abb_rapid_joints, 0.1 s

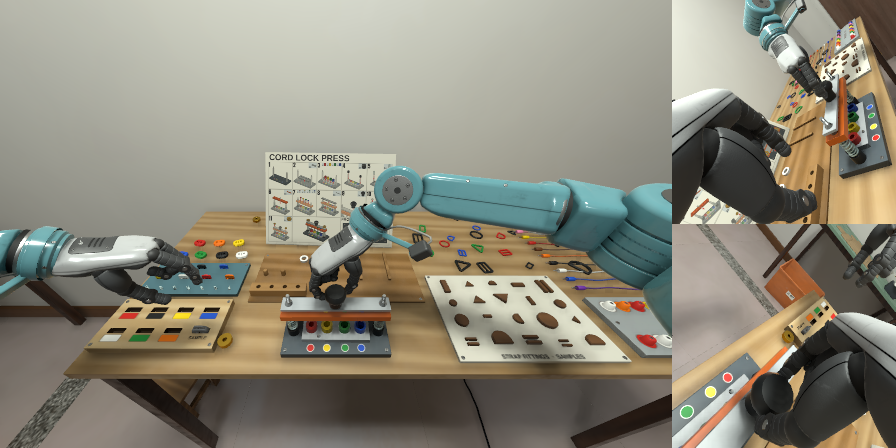R joints 108 26 -93 96 116 -59 -38, 467 2 150, 0 -1 -100, -21 98 -1, 21, tips 13 20 124, 16 70 125, 6 43 68. L joints 119 89 -102 122 132 -46 -48, 435 254 202, 15 -34 -93, -39 84 -37, 25, tips 15 -19 125, 16 -74 126, 6 -44 74. Torso joints 208. Base. Head 0 35. Camera 199 -1 497, 81 0 -58, 0 -100 0
T_ROB_R: MoveAbsJ [107.7,26.0,-92.8,96.2,116.0,-58.6,-38.3], vmax, fine, tool0;
T_ROB_R: g_MoveTo 21.3;
T_ROB_R: Set_thumb [13.1,20.3,124.2];
T_ROB_R: Set_index [16.1,69.8,124.7];
T_ROB_R: Set_middle [6.2,43.3,68.1];
T_ROB_L: MoveAbsJ [118.7,89.4,-102.1,122.3,131.9,-46.3,-47.7], vmax, fine, tool0;
T_ROB_L: g_MoveTo 25.2;
T_ROB_L: Set_thumb [15.4,-18.8,124.7];
T_ROB_L: Set_index [15.7,-74.4,125.8];
T_ROB_L: Set_middle [6.3,-43.6,74.3];
Set_torso [207.7];
Set_base [0.0,0.0,0.0];
Set_head [-0.1,35.5];

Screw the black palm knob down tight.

T_ROB_R: MoveAbsJ [116.5,29.2,-102.9,107.2,103.5,-43.9,-5.4], vmax, fine, tool0;
T_ROB_R: g_MoveTo 6.5;
T_ROB_R: Set_thumb [17.7,49.4,116.0];
T_ROB_R: Set_index [18.8,44.5,116.5];
T_ROB_R: Set_middle [6.2,43.3,65.9];
T_ROB_L: MoveAbsJ [118.8,89.5,-102.1,122.3,131.9,-46.4,-47.7], vmax, fine, tool0;
T_ROB_L: g_MoveTo 25.0;
T_ROB_L: Set_thumb [15.5,-18.8,124.7];
T_ROB_L: Set_index [15.7,-73.7,125.8];
T_ROB_L: Set_middle [6.3,-43.8,73.8];
Set_head [-0.1,35.7];
